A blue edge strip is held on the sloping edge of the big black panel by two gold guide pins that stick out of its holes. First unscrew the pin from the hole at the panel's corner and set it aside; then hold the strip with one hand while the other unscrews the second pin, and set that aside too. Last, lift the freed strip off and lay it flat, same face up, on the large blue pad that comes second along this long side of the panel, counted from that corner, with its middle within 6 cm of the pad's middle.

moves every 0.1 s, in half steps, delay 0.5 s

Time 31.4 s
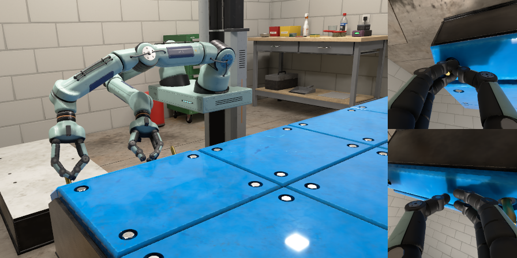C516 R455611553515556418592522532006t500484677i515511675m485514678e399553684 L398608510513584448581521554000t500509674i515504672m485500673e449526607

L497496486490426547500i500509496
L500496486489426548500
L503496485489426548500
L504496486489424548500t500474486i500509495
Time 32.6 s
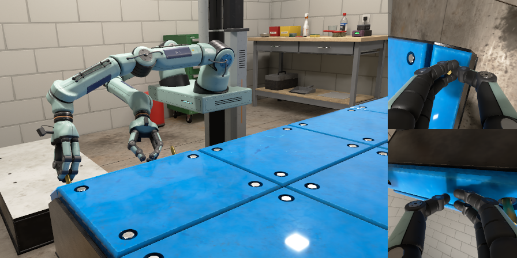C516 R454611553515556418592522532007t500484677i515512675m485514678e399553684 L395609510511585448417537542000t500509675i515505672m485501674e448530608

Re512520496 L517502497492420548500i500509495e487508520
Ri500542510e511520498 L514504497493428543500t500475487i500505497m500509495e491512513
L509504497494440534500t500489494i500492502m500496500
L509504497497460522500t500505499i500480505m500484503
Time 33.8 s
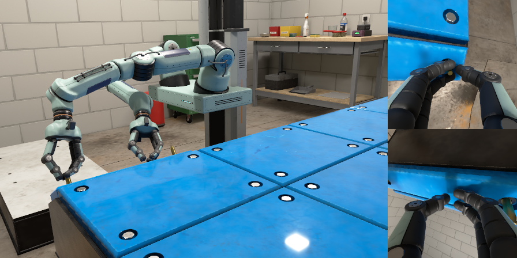C516 R455611553515556418592522532006t500484677i515511675m485514678e399553683 L395607509511584447428470437004t500520676i515494674m485491674e447535610

hold
hold
Ri500543510 L497504498
Lm500501500
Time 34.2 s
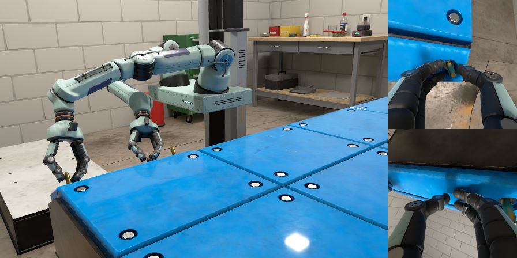C516 R455611553515556418592522532006t500484677i515510675m485514678e399553683 L397608509511584448429470436024t500520676i515475680m485473680e447534611

L499506497
hold
hold
L499502497503518488500
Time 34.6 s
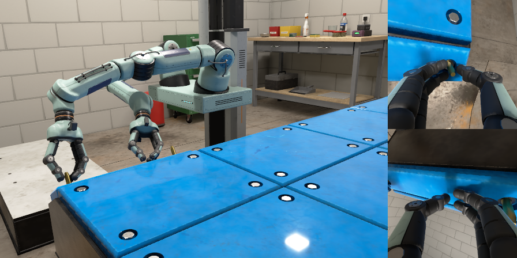C516 R455611553515556418592522532006t500484677i515511675m485514678e399553683 L396608509511584447429470437017t500520676i515481678m485481678e447535610

R513526495 L499504497507538476500
L501504498508556467500
L499504502508566460500e496480507
Ri500544510 L498502503508572455500
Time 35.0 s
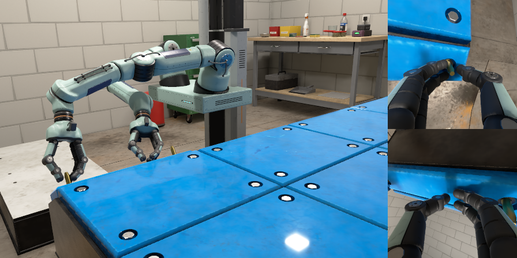C516 R455611553515556418592522532006t500484677i515511675m485514678e399553683 L396608509511584447429470437017t500520676i515481678m485481678e447535610

Re512522496 L500506500510572453500e508484488
L500504500510572453500
L497502501511580452500
L500504500511578452500
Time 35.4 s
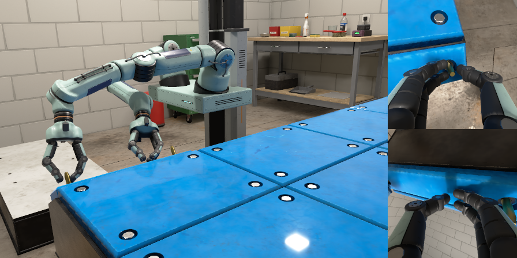C516 R455611553515556418592522532006t500484677i515511675m485514678e399553683 L396608509511584447406493468017t500520676i515481678m485481678e447534609

L502506501511574455500
L503504499511574455500
L503502499510576453500
L503504499510576453500
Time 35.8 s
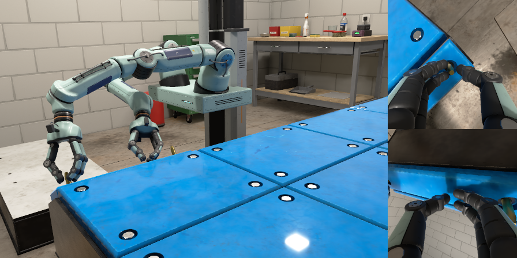C516 R455611553515556418592522532006t500484677i515511675m485514678e399553684 L396608509512584447406527522017t500520676i515481678m485481678e449531607

L503504499510576453500
L504502498511576452500
L501502498511576452500
L502504497510574453500
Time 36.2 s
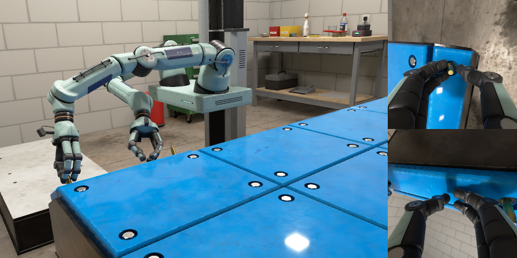C516 R455611553515556418592522532006t500484677i515511675m485514678e399553684 L396609510511584447446550568017t500520676i515481678m485481678e449529607

L504502498510572456500
L504502498511572455500
L502502497510572453500
Ri500544509 L502502497508572455500
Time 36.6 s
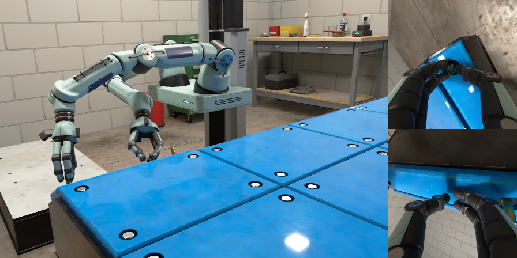C516 R455611553515556418592522532006t500484677i515511675m485514678e399553684 L396609510511584447510552585017t500520676i515481678m485481678e449527607

L501500498510572456500
L499500497510574456500
L499504497511574455500
L501502496510572453500
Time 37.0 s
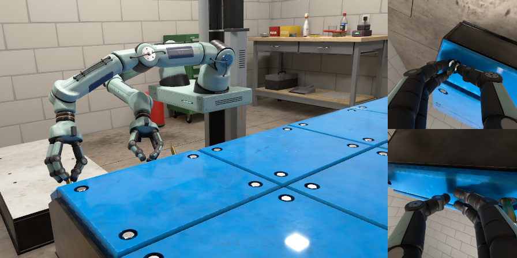C516 R455611553515556418592522532006t500484677i515511675m485514678e399553684 L397609510512584448568532566017t500520676i515481678m485481678e450526606

L501502496508572455500
L499502497510572456500
L499502497510570456500
L499502494507570457500
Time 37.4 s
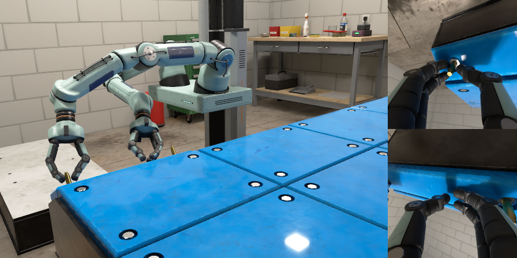C516 R455611553515556418592522532006t500484677i515511675m485514678e399553684 L397608509511585448598500521017t500520676i515481678m485481678e451525605

L498502496507570457500
L499502497510570456500e508508488
L499504497510570456500e512508482
Ri500545509 L499502494509570458500
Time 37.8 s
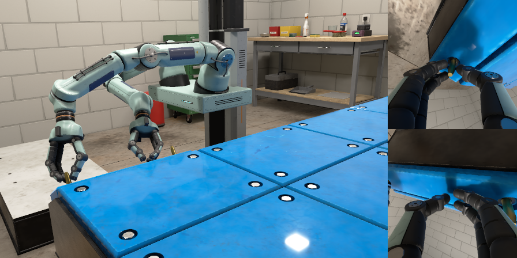C516 R455611553515556418592522532006t500484677i515511675m485514678e399553684 L397608509511585448589468468017t500520676i515481678m485481678e452526603

L497502498509568458500
L496504499510570456500t500496500i500504500m500504500
L496504499508572455500t500495500i500505500m500505500e509508489
L498504499507570457500i500505500m500505500
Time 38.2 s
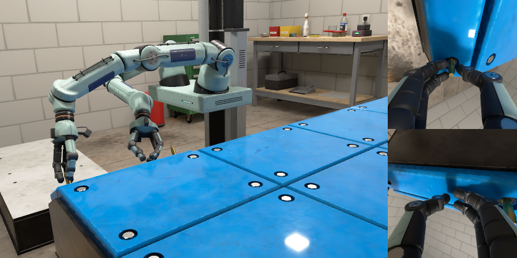C516 R455611553515556418592522532006t500484677i515511675m485514678e399553684 L397608509511584448547449428017t500520676i515481678m485481678e454527601

L498502496508562462500t500495500i500505500m500505500
L498502499507548471500t500495500i500501500m500505500
Ri500544509 L498504499504526483500t500499500m500505500
Lt500501500m500505500
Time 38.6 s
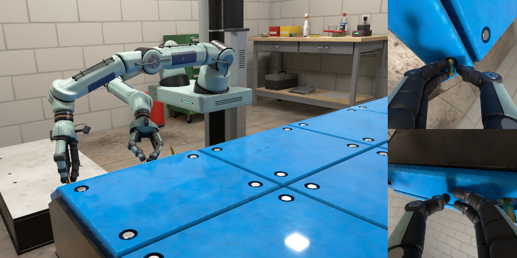C516 R454611553515556418592522532007t500484677i515511675m485514678e399553684 L396608509512584448489449415011t500517676i515484678m485484678e455529600

Lt500492496i500507497m500505497
L501504498499496504500t500481491i500515494m500511494
L502504501498478513500t500477489i500518492m500513493e509490494
L502504504495460525500m500510495
